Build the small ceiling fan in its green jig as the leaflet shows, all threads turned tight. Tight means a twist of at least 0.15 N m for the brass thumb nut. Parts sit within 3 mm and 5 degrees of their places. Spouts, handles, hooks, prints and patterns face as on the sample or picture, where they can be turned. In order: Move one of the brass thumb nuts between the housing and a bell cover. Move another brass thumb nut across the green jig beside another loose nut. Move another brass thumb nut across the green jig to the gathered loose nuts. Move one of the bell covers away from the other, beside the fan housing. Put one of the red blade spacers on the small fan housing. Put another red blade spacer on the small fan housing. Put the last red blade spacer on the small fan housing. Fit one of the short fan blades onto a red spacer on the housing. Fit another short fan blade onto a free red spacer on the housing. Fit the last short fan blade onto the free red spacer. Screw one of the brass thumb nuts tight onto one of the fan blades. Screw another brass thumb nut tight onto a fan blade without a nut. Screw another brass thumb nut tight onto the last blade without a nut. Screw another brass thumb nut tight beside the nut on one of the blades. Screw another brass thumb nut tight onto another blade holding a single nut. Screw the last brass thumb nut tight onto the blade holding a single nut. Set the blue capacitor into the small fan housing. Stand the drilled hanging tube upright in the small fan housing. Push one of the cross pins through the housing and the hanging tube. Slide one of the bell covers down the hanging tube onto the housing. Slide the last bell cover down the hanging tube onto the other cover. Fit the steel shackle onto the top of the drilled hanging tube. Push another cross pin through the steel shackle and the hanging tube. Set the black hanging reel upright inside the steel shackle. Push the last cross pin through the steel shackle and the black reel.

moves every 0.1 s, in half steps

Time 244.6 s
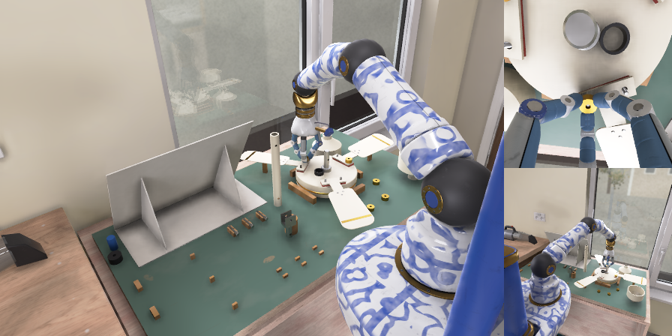C531 R532658525500600501402500483015t500484645i514508645m487507645e553562453

R501498498500606500500
R499498497500606500500
R499498497500606500500
R499498497500604500500
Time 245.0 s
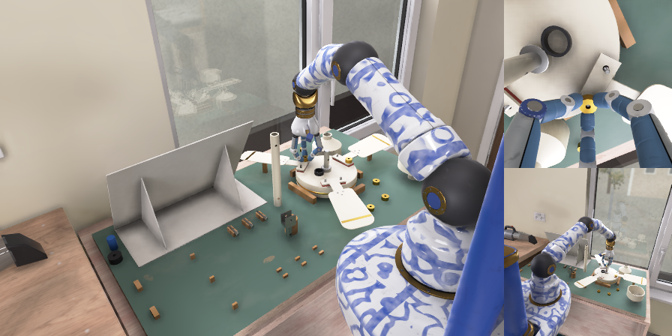C531 R532658525500600502412499548015t500484645i514508645m487507646e548563451

R498498499500606500500
R498498499500606500500
R498496499500606500500
R498496499500606500500
